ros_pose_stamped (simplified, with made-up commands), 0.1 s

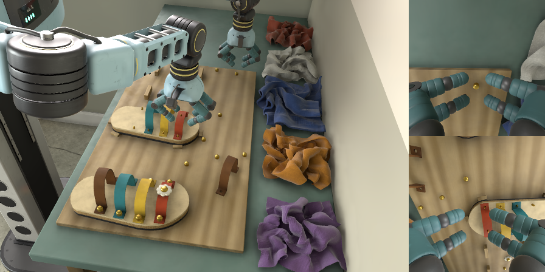R 453 -69 104, -1 1 -100, -99 13 1, 30, tips 19 -23 109, 19 23 109, -19 23 109, -19 -23 109. L 562 309 33, 0 0 -100, 100 0 0, 20, tips 18 18 109, 19 -18 109, -19 -18 109, -19 18 109. Base. Camera 569 -697 663, -7 72 -69, 99 14 4
right_pose: {position: {x: 0.4532, y: -0.0686, z: 0.1037}, orientation: {x: 0.658, y: -0.753, z: -0.007, w: 0.001}}
right_gripper: {position: 0.0302}
right_thumb: {thumb_x: 0.0186, thumb_y: -0.0230, thumb_z: 0.1086}
right_index: {index_x: 0.0186, index_y: 0.0234, index_z: 0.1089}
right_middle: {middle_x: -0.0186, middle_y: 0.0233, middle_z: 0.1089}
right_ring: {ring_x: -0.0186, ring_y: -0.0232, ring_z: 0.1089}
left_pose: {position: {x: 0.5619, y: 0.3088, z: 0.0334}, orientation: {x: 0.707, y: 0.707, z: 0.001, w: 0.002}}
left_gripper: {position: 0.0203}
left_thumb: {thumb_x: 0.0184, thumb_y: 0.0184, thumb_z: 0.1086}
left_index: {index_x: 0.0186, index_y: -0.0181, index_z: 0.1091}
left_middle: {middle_x: -0.0186, middle_y: -0.0179, middle_z: 0.1089}
left_ring: {ring_x: -0.0186, ring_y: 0.0179, ring_z: 0.1089}
base: {forward: 0.0000, left: 0.0000, turn_left: 0.000}

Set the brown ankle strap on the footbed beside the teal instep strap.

right_pose: {position: {x: 0.5075, y: -0.1070, z: 0.1001}, orientation: {x: 0.628, y: -0.778, z: 0.000, w: 0.001}}
right_gripper: {position: 0.0307}
right_thumb: {thumb_x: 0.0186, thumb_y: -0.0229, thumb_z: 0.1087}
right_index: {index_x: 0.0186, index_y: 0.0236, index_z: 0.1088}
right_middle: {middle_x: -0.0186, middle_y: 0.0239, middle_z: 0.1092}
right_ring: {ring_x: -0.0186, ring_y: -0.0233, ring_z: 0.1088}
left_pose: {position: {x: 0.5619, y: 0.3088, z: 0.0333}, orientation: {x: 0.707, y: 0.707, z: 0.001, w: 0.001}}
left_gripper: {position: 0.0209}
left_thumb: {thumb_x: 0.0184, thumb_y: 0.0183, thumb_z: 0.1085}
left_index: {index_x: 0.0186, index_y: -0.0184, index_z: 0.1093}
left_middle: {middle_x: -0.0186, middle_y: -0.0182, middle_z: 0.1091}
left_ring: {ring_x: -0.0186, ring_y: 0.0182, ring_z: 0.1091}
base: {forward: 0.0000, left: 0.0001, turn_left: 0.000}
